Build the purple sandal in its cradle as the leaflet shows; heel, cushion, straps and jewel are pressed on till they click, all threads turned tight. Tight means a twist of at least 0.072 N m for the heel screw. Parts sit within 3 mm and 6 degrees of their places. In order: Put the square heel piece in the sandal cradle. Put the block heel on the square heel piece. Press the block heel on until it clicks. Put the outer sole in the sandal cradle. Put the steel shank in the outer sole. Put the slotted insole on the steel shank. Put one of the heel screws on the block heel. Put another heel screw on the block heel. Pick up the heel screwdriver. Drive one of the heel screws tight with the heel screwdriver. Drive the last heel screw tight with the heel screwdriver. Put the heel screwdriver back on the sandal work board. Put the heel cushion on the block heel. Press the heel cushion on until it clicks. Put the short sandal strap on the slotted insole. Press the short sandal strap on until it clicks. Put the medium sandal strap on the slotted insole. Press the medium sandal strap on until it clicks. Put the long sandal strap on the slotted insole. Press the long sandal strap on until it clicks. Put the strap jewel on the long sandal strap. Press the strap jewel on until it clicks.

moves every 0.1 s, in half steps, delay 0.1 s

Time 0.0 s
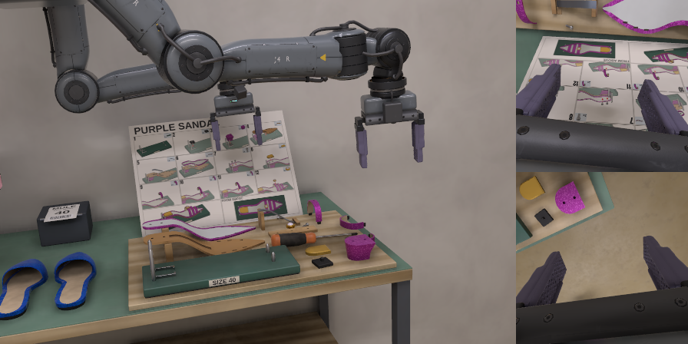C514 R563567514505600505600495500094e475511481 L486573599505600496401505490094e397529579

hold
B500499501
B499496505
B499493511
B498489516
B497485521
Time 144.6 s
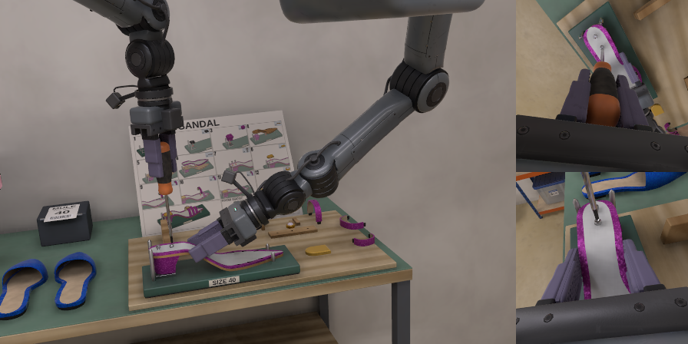C514 R463605513412545485483500598050e585534546 L454564511500600501541499591030e424466451

L500500500500388500500e501502502
L501500502500388500500e501502502
L503500501500386500500e503496508
L501500502500388500500e503492508
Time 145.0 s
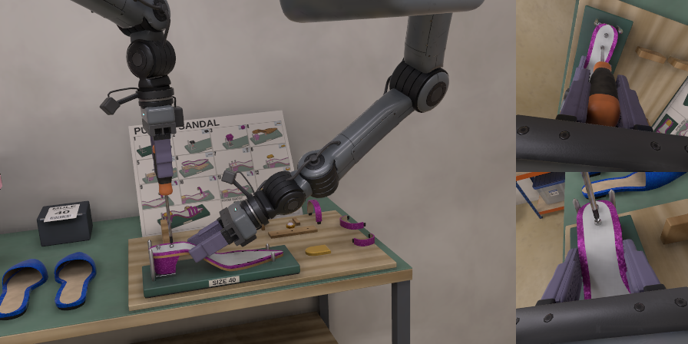C514 R463606513412545485483500598050e585534545 L454565511499600500457499590030e424467451

L500500500500388500500e501498502
L501500502500388500500e501506497
L501500502500388500500e501498502
L501500502500388500500
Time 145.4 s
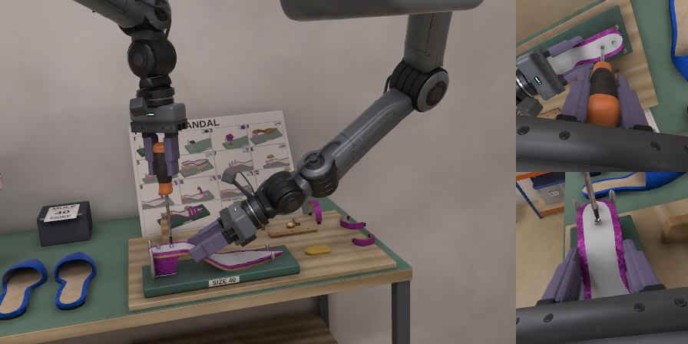C514 R463605513412545484483500598050e585534545 L454565511499600500403499526030e424467451

L501498502500396500500e500498500
L500500500500436500500e502484506
L498500501500478500500
L502500499
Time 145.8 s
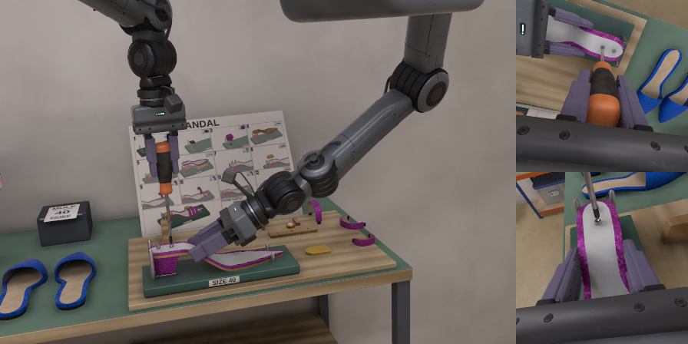C514 R463606513412545485483500598050e585534545 L454565512499600499406499466030e425466452

hold
L500500500
L498504501
L500508500
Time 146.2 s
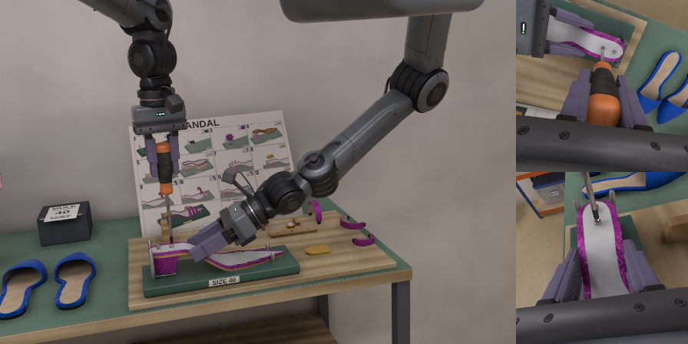C514 R463606513412545485483500598050e585534545 L454565511500600499406499466030e425466452

L500510500
L500510500500508500500
L499508498500546500500
L501508497500584500500e503482508
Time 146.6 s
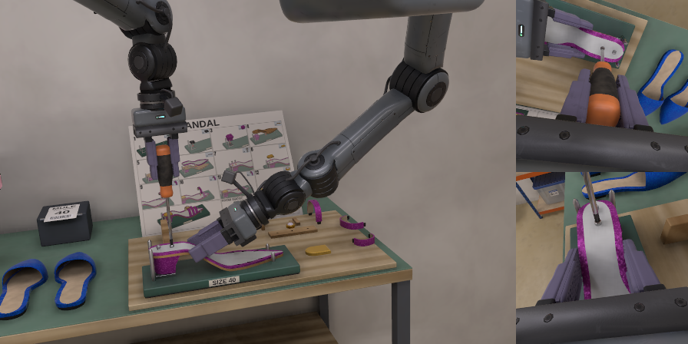C514 R463605513412545485483500598050e585534545 L454566512500600499404499473030e425467453

L501508497500602500500e504476510
Re501500502 L501508497500606500500e503476508
Re500498500 L501508497500608500500e505476508
L501508497500606500500e505474511
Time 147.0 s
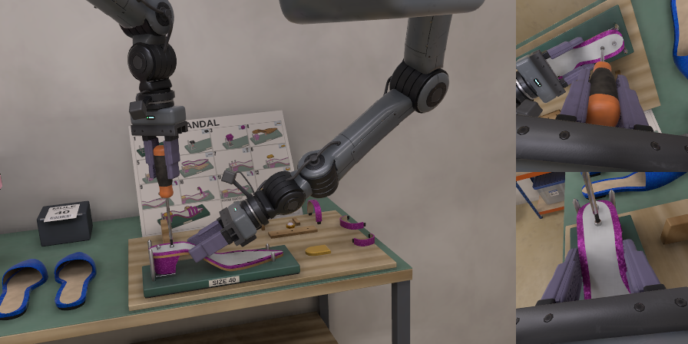C514 R463605513412545485483500598050e585534546 L454566511500600499412500547030e426461454

L499508498500606500500e504474510
L499508498500606500500e507472512
L499508498501606502500
L499508498503606501500
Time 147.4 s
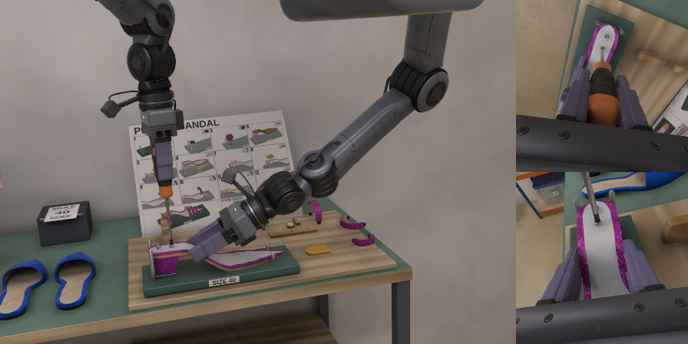C514 R463606513412545485483500598050e585534545 L454566511500600499473500596030e427455457

L499508498502606499500
L500508500501606502500
L500508500501608502500e504494507
L500506500500608500500e500506500
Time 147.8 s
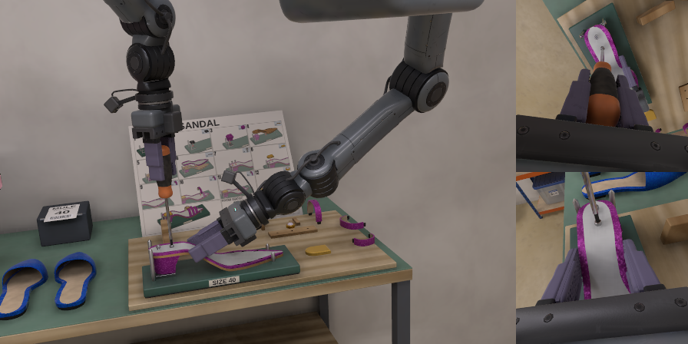C514 R463605513412545485483500598050e585534545 L454566511500600500551500586030e429450459

L500506500500606500500
L500506500502606499500e500504500
L500506500502606499500e495510496
L501506502500606500500e496510498
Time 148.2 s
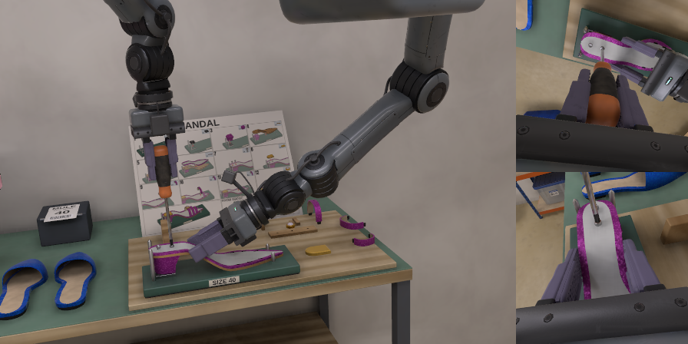C514 R463605513412545484483500598050e585534546 L453566511500600500597500522030e429449459

L501506502500606500500e502506503
L501506502500606500500e502500503
L502506499502606499500e501500502
L503506501502606499500e502500503
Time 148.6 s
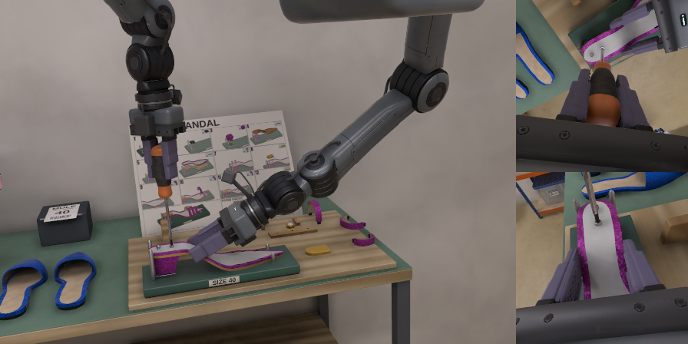C514 R463605513412545485483500598050e585534545 L454566512500600500584500445030e430450459

L503506501500608500500e497508499
L503506501500600500500
L502506499502560499500
L502506499502522499500
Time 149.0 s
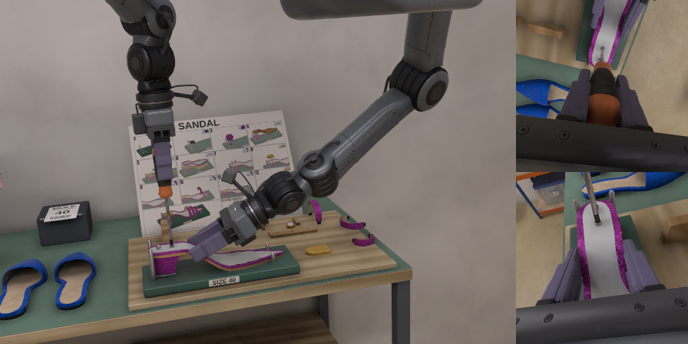C514 R463605513412545485483500598050e584533545 L454566512500600499525499403030e430449460

hold
hold
L500500500500488500505
L500492500500470500500
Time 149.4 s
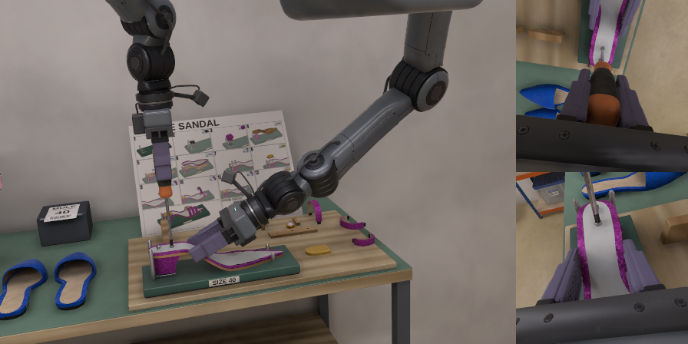C514 R463605513412545485483500598050e585533545 L454566512500600500522500402030e430448460

L500490500502438499500
L499492498502406499500
L499498498500390500500
L500500500500388500500
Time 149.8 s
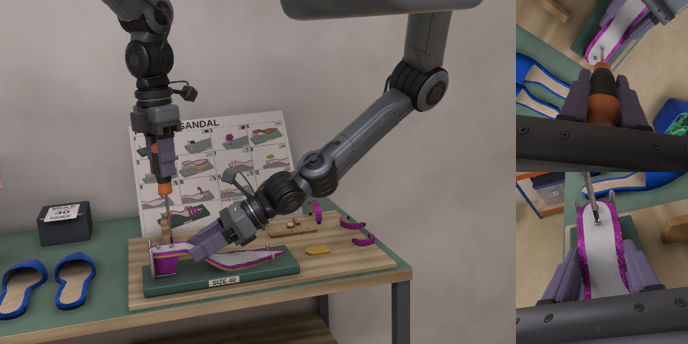C514 R463605513412545485483500598050e584533545 L454565512501600500570500429030e428451457

L499500498500388500500
L499500498500388500500
L500500500500388500500e494526490
L500500500500390500500
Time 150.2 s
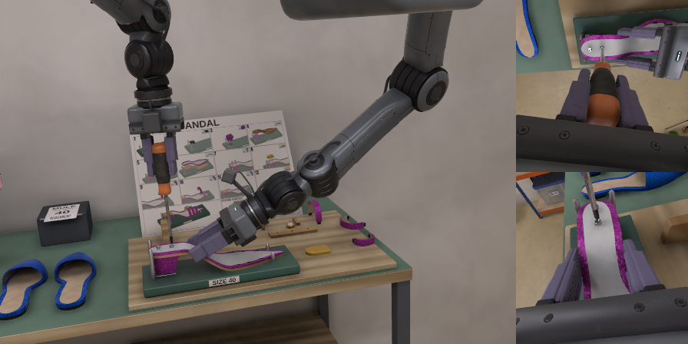C514 R463605513412545485483500598050e585533545 L454565511500600501600500508030e425459454

L502500499500388500500
L501500497500388500500
L501500497500388500500e497522492
L502500499500388500500
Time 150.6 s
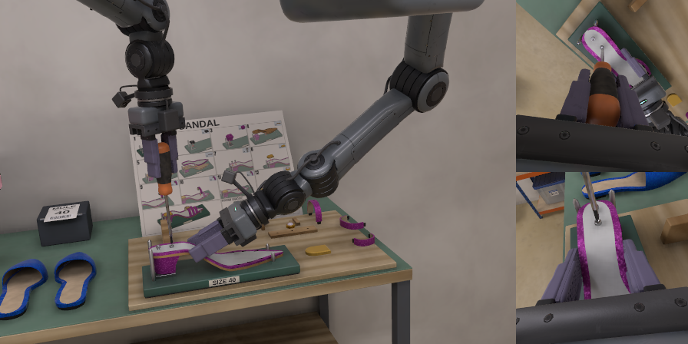C514 R463605513412545485483500598050e585534545 L454565511500600501559500580030e424465451

L503500501500388500500e501506502
L502500499500388500500e501498502
L501498502500388500500e501500502
L500502500500388500500e501502502
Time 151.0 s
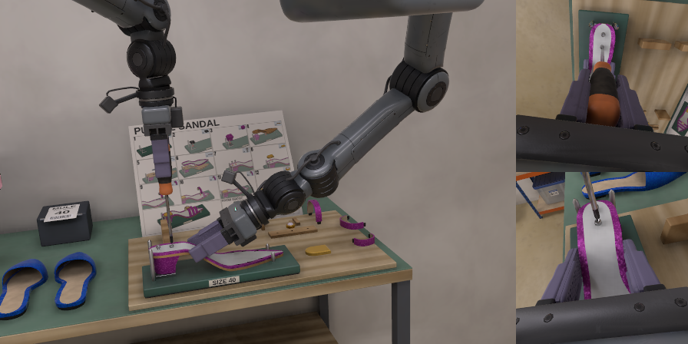C514 R463605513412545484483500598050e585534545 L454565511499600500477499597030e424467451

L501500502500388500500e503494508
L501498502500388500500e503492508
L501500502500388500500
L501500502500388500500e502502503
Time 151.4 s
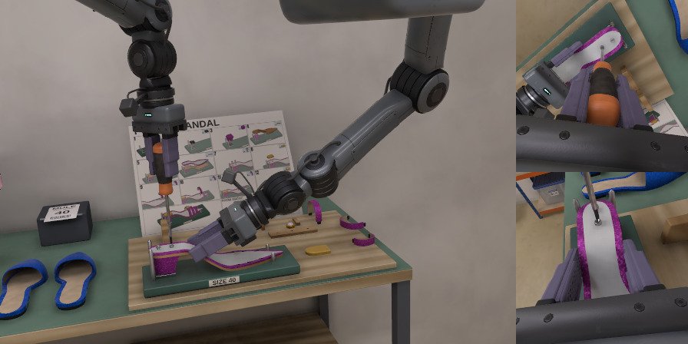C514 R463605513412545485483500598050e585534546 L454565511499600500411499546030e424467452

L500500500500388500500e501498502
L499498503502396499500e500502500
L502502499500436500500
L500500500500478500500
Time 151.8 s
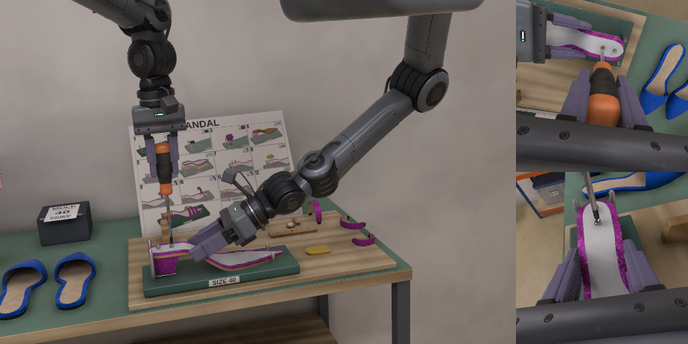C514 R463605513412545485483500598050e585534545 L454565511500600499405500470030e425468452

hold
hold
L500504500
L500508500
